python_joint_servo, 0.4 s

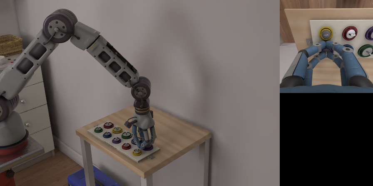R joints 45 39 100 0 41 -137, 706 -410 838, 0 0 -100, -2 100 0, 0, tips 18 -8 146, 18 5 146, -18 8 146, -18 -9 146. Torso joints 357. Base. Camera -122 -1353 1634, 60 69 -41, 74 -67 -5
arm.servo_j([0.793, 0.675, 1.739, 0.005, 0.724, -2.388])
arm.gripper.move(0.000)
arm.move_thumb(0.018, -0.008, 0.146)
arm.move_index(0.018, 0.005, 0.146)
arm.move_middle(-0.018, 0.008, 0.146)
arm.move_ring(-0.018, -0.009, 0.146)
torso.move(0.357)
base.move(0.000, 0.000, 0.000)

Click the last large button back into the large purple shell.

arm.servo_j([0.792, 0.709, 1.740, 0.005, 0.689, -2.388])
arm.move_thumb(0.018, -0.005, 0.145)
arm.move_index(0.018, 0.002, 0.145)
arm.move_middle(-0.018, 0.003, 0.144)
arm.move_ring(-0.018, -0.004, 0.144)
